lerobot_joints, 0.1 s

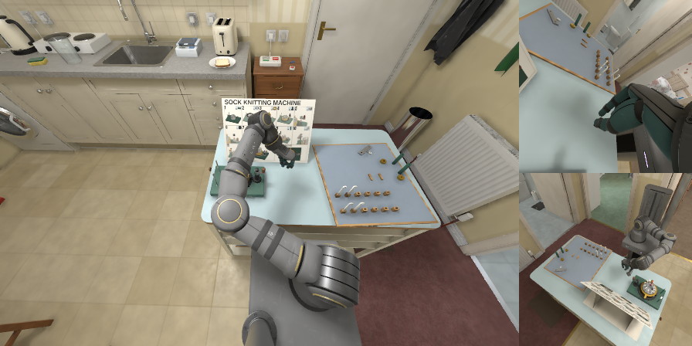R joints -71 84 -98 88 46 100 91, 448 65 148, 0 -2 -100, -42 -91 2, 1, tips 12 30 105, 13 49 106, 6 36 62. Torso joints 535. Base. Camera 13 161 697, 58 1 -81, 2 -100 0
{"j1.pos": -70.6, "j2.pos": 84.2, "j3.pos": -97.8, "j4.pos": 88.0, "j5.pos": 46.0, "j6.pos": 99.7, "j7.pos": 90.5, "grip.pos": 1, "thumb_x.pos": 12.2, "thumb_y.pos": 29.7, "thumb_z.pos": 104.8, "index_x.pos": 13.4, "index_y.pos": 49.4, "index_z.pos": 105.8, "middle_x.pos": 5.7, "middle_y.pos": 36.4, "middle_z.pos": 61.9, "t1.pos": 534.9, "forward.pos": 0.0, "left.pos": 0.0, "turn_left.pos": 0.0}

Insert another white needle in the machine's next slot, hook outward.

{"j1.pos": -60.3, "j2.pos": 84.3, "j3.pos": -97.7, "j4.pos": 92.2, "j5.pos": 45.6, "j6.pos": 101.5, "j7.pos": 93.7, "grip.pos": 1, "thumb_x.pos": 12.2, "thumb_y.pos": 29.5, "thumb_z.pos": 104.8, "index_x.pos": 13.5, "index_y.pos": 49.3, "index_z.pos": 105.8, "middle_x.pos": 5.7, "middle_y.pos": 36.5, "middle_z.pos": 62.0, "t1.pos": 535.3, "forward.pos": 0.0, "left.pos": 0.1, "turn_left.pos": 0.0}
